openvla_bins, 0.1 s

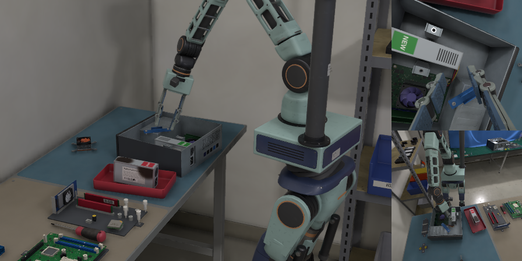R -107 -31 2166, -30 91 29, -95 -26 -18, 42. Base. Camera 945, 0 -92 -38

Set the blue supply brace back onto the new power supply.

127 125 133 114 150 144 78 128 128 128
